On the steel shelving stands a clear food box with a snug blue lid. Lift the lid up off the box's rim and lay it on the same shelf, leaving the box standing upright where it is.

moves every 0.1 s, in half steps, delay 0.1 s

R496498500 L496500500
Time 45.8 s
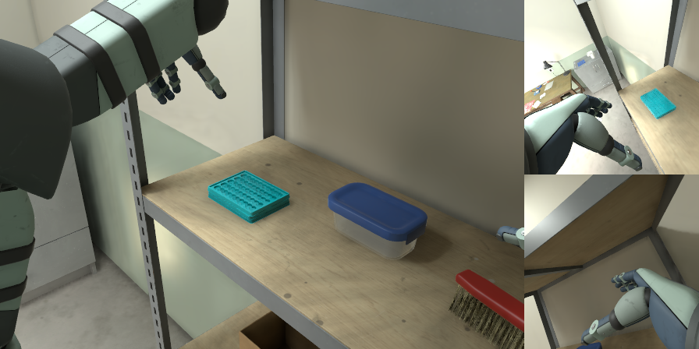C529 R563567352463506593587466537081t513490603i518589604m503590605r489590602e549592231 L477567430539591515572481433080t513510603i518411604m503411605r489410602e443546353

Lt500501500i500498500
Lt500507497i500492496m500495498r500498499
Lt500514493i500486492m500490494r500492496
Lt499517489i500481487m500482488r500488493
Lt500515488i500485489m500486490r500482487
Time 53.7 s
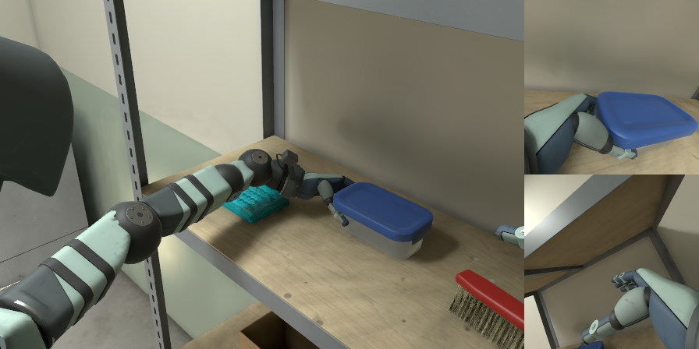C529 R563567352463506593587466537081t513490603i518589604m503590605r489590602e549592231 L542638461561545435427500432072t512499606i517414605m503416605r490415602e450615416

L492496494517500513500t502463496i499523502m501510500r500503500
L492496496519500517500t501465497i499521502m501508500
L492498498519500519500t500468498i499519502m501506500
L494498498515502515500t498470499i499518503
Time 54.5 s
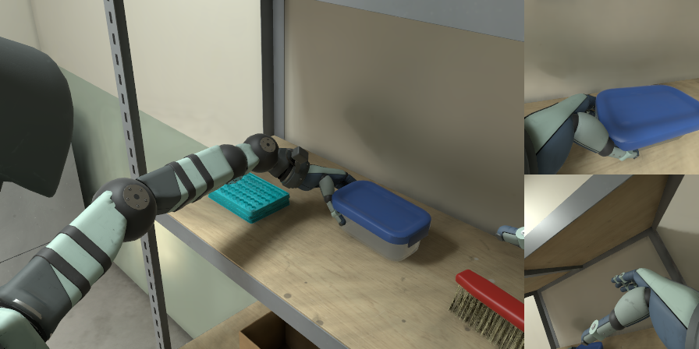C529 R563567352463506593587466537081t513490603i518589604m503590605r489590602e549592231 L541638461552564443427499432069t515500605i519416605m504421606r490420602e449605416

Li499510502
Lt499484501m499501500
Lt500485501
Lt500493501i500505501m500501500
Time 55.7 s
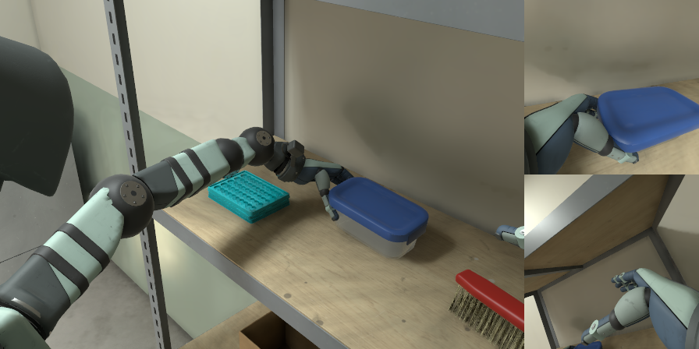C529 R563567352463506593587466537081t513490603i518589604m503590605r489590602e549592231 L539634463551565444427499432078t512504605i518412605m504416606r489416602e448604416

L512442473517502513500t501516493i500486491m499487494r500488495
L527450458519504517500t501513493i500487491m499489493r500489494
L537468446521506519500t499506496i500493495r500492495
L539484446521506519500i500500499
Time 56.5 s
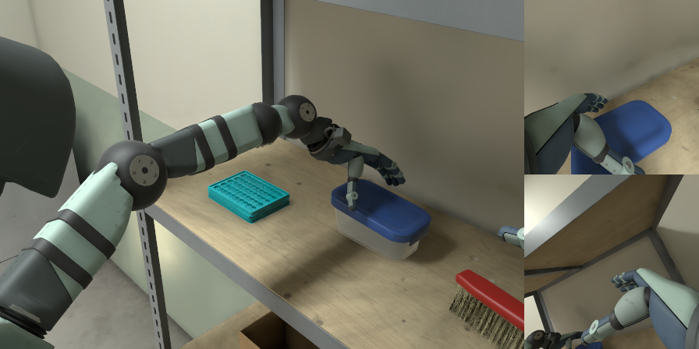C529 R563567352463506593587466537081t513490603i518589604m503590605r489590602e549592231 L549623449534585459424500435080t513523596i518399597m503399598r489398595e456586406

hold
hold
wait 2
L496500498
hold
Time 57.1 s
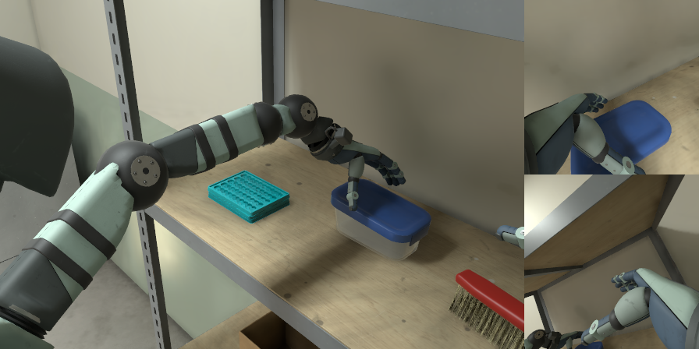C529 R563567352463506593587466537081t513490603i518589604m503590605r489590602e549592231 L549623450534585459424500435080t513523596i518399597m503399598r489397595e456586405

hold
L500504492508500502500t500503498i500497498m500497498r500497498
L505512488514498505500
L507520484516498505500r500498498
L503526486514498505500
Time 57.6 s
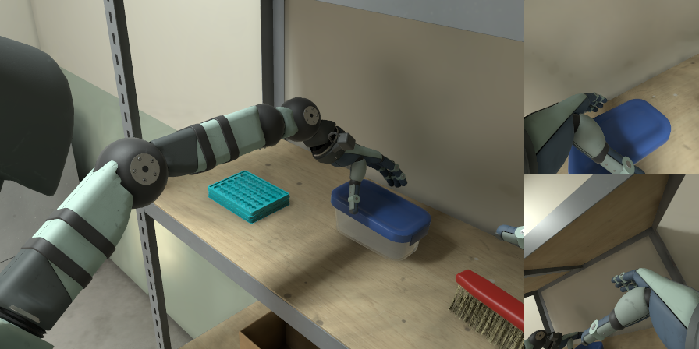C529 R563567352463506593587466537081t513490603i518589604m503590605r489590602e549592231 L549625449533587463424501435080t513525595i518397595m503397596r489396594e457584404

L501526490
L500522494504500502500
L498514498
hold
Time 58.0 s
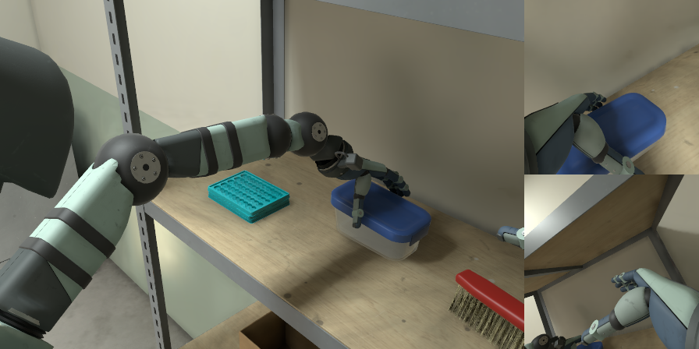C529 R563567352463506593587466537081t513490603i518589604m503590605r489590602e549592231 L551630447531590470424504435080t513525594i518396595m503396596r489395593e457582402

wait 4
L496498500
hold
hold
Lt500497502i500503502m500503502r500503503
Lt500493505i500507505m500506505r500507505
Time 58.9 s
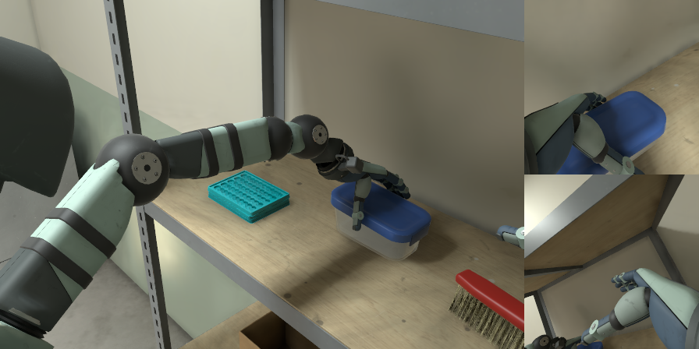C529 R563567352463506593587466537081t513490603i518589604m503590605r489590602e549592231 L551631447530590470424504435080t513525594i518396595m503396596r489395593e457582402

Lt500490507i500510507m500509507r500510507
Lt500490506i500511507m500511507r500501500
Lt500496502i500510505m500512505
Lt500506495i500500499m500512503
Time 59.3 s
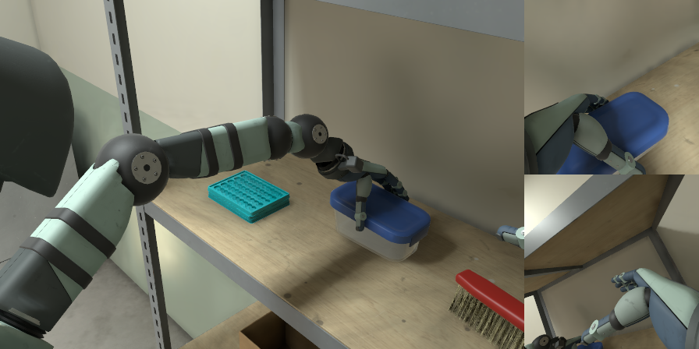C529 R563567352463506593587466537081t513490603i518589604m503590605r489590602e549592231 L551630447531590470424504435080t513519600i518403600m503404602r489401597e457582402

Lt500490504i499507503m500501500r500501500
Lt500473508i499509503m500501499
L496502500t500462510i499515505m500502500
Lt499470507i499514504
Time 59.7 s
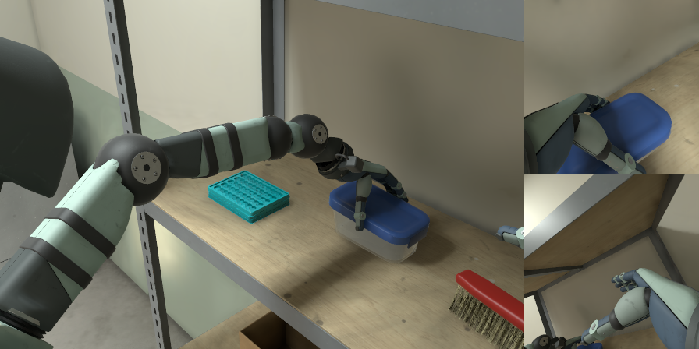C529 R563567352463506593587466537081t513490603i518589604m503590605r489590602e549592231 L551630447531590470424504435080t514518600i518405601m503407603r489400596e457582402

Lt499475505i499517505m500508501r500501501
Li499519506m500510502
L498500500i499520506r500501501
L498496500r500503501
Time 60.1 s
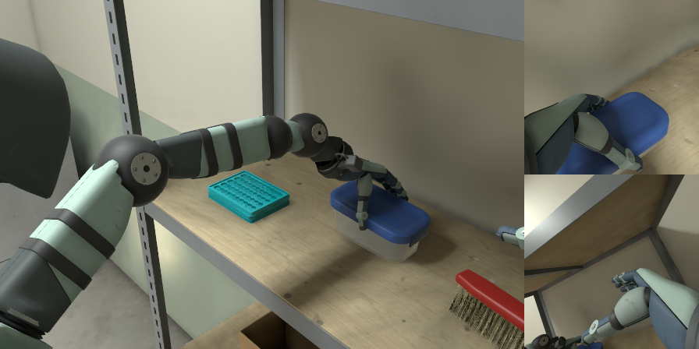C529 R563567352463506593587466537081t513490603i518589604m503590605r489590602e549592231 L550630447530590470424504435080t514512602i518404601m503405603r489401596e458582402

L498484500
L498470498
L496458498
L494454496
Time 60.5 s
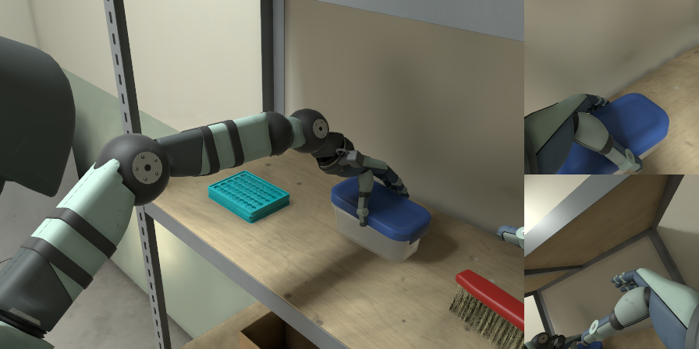C529 R563567352463506593587466537081t513490603i518589604m503590605r489590602e549592231 L551628447530590470424503435080t513512602i518404601m503405603r490403597e458581402

L496464498i499520505r500500501
L496480498
hold
Lm501509501r500503501
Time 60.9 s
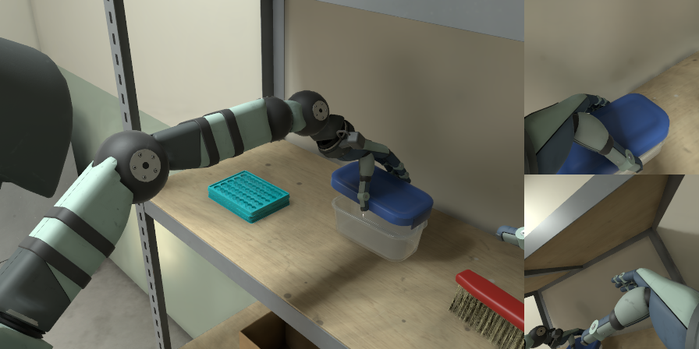C529 R563567352463506593587466537081t513490603i518589604m503590605r489590602e549592231 L551621447530590470424504435080t513512602i518405601m503406603r490402597e458580401

hold
hold
L479498487
L460498474500500498500t500476505r499500500
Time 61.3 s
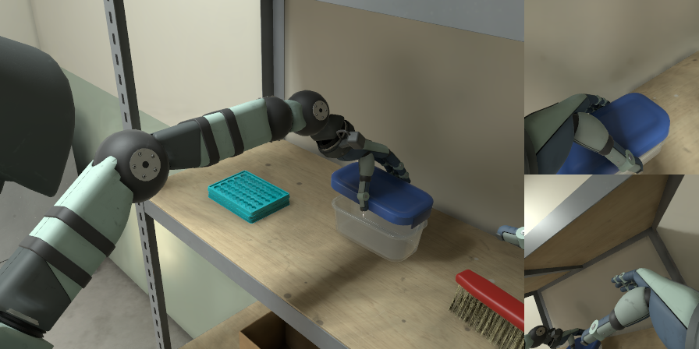C529 R563567352463506593587466537081t513490603i518589604m503590605r489590602e549592231 L551621447530590470424504435080t513513602i518405601m503406603r490403598e458580401

L436496458498500496500
L421496447496500494500
L410496438496502494500
L406502434496502496500
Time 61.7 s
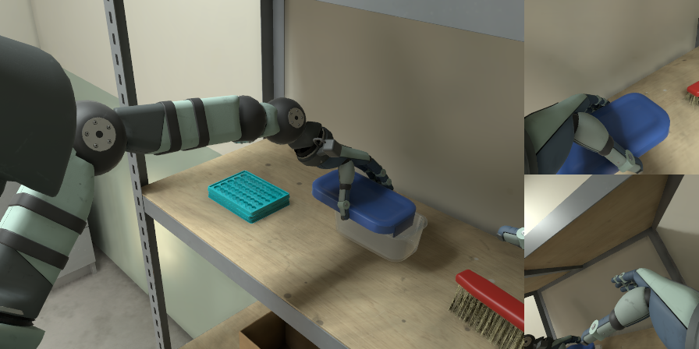C529 R563567352463506593587466537081t513490603i518589604m503590605r489590602e549592231 L540620439533589469424505435080t513513602i518405601m503406603r489403597e443568399

L414524439496502496500
L427550448
L454570467498502500500
L481576487e496526526
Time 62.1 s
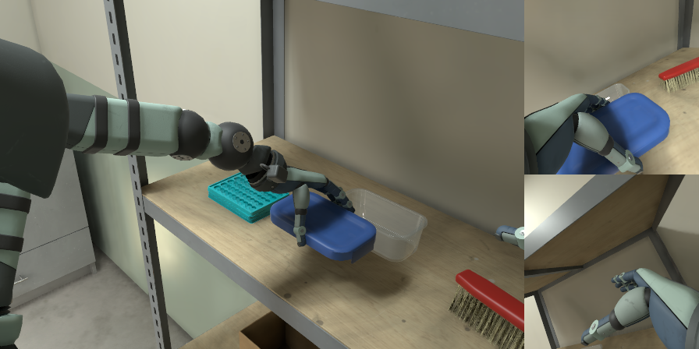C529 R562567352463506593587466537081t513490603i518589604m503590605r489590602e549592231 L522625427536587467424507435080t513513602i518405601m503406603r489403597e424561397

L496568498t501477505i499519505m500508501r501500500
L500554500
L498534498
L496520496
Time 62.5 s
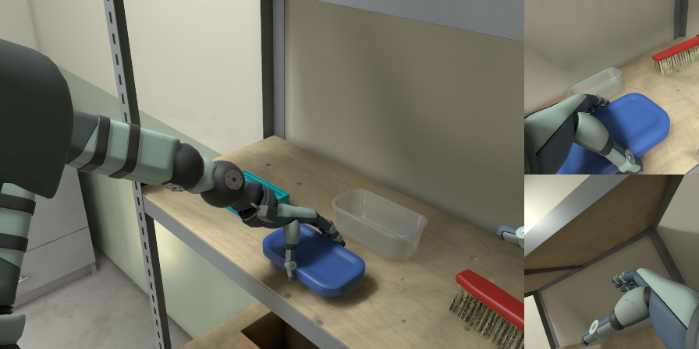C529 R563567352463506593587466537081t513490603i518589604m503590605r489590602e549592231 L520639426535587466424506436080t513513602i518405601m503406603r490403597e425565402

hold
L496504498
Lt499478505r500501501
hold
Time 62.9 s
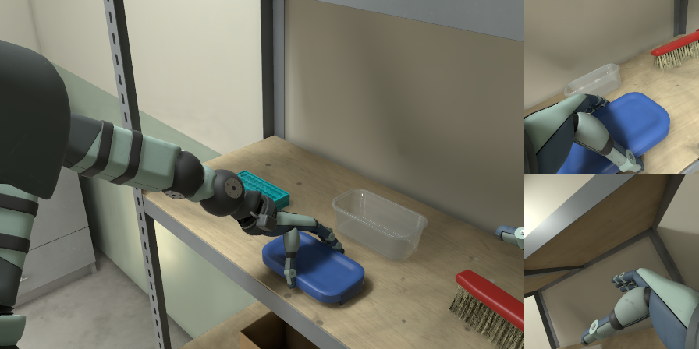C529 R562567352463506593587466537081t513490603i518589604m503590605r489590602e549592231 L520641425536587467424507436080t514513602i518405601m503406603r490403597e425566403

Lt499484505i500515505m500506501
Lt500494502i500505502m500502500r500500499
Lt500499500i500499500m500499500
Lt500498500i500500499r500499499
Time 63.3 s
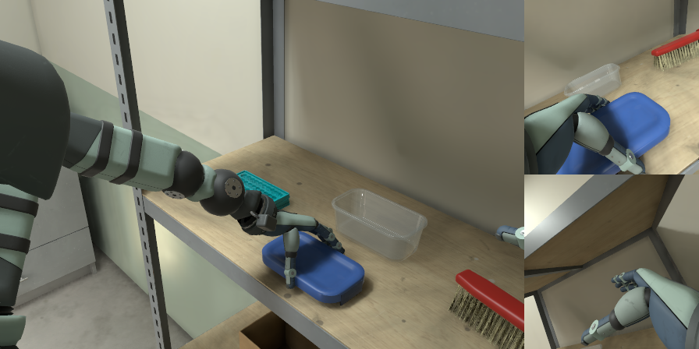C529 R563567352463506593587466537081t513490603i518589604m503590605r489590602e549592231 L520641425535587466424506436080t514516601i518404601m503406603r490403597e425566403

Lt499499500i500500499m500499499r500498499
Lt499500499i500500499r500497499
Lt499502498i499497498m500497497r500496497
Lt498507495i499493495m500493495r500493495
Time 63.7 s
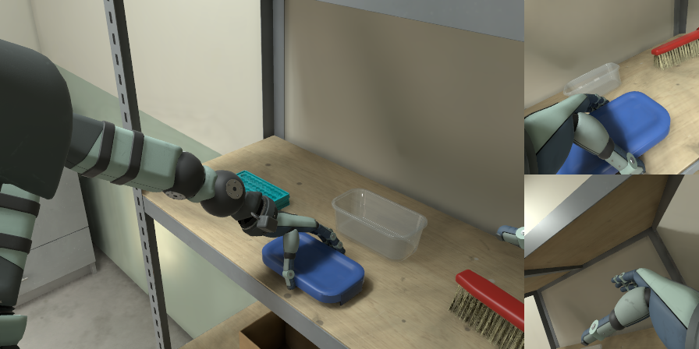C529 R563567352463506593587466537081t513490603i518589604m503590605r489590602e549592231 L520642425535587466424506436080t515515600i518403600m503405602r490401596e425567403

Lt500509495i499494496
Lt499506497i500497498m500495497r500496498
Lr500499500
Lr500501502
L498496500r500502502
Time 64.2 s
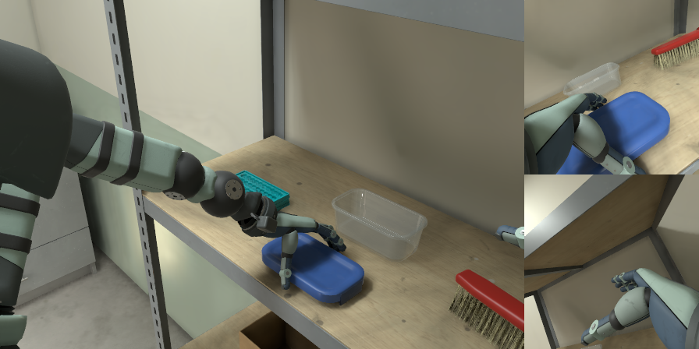C529 R563567352463506593587466537081t513490603i518589604m503590605r489590602e549592231 L520642425535587466424506436080t513523596i518398596m503398597r490395592e425567403

L496488502
L494476504
L490456505r500501500
L482440507
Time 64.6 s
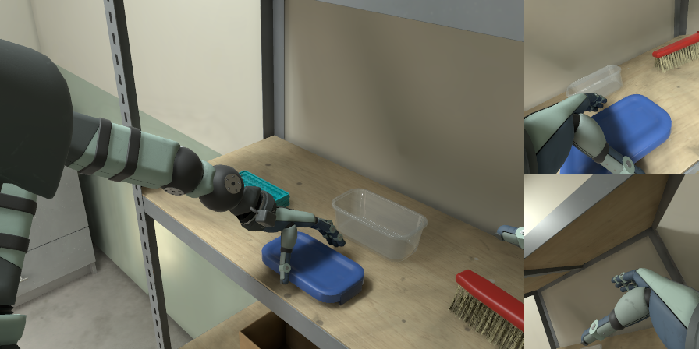C529 R563567352463506593587466537081t513490603i518589604m503590605r489590602e549592231 L519639426535587466424506436080t513523596i518398596m503398597r490396594e424566402

L464428502
L444426495
L429430488
L427440486e413500483
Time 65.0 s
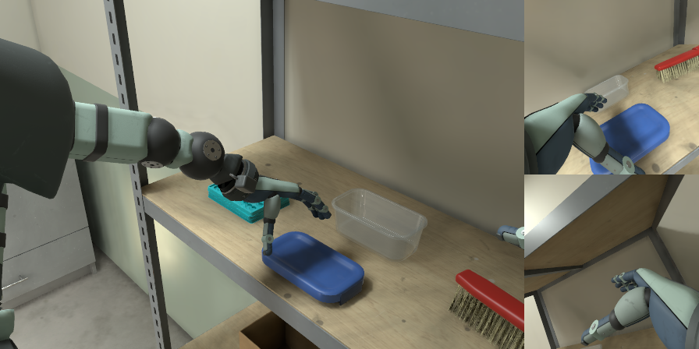C529 R563567352463506593587466537081t513490603i518589604m503590605r489590602e549592231 L511624426535587467424506436080t513523596i518398596m503398597r490397594e415561397

L441454486e408548527
L457468489e423570545
L466478496498500500500e452560537
L480486497e479530517
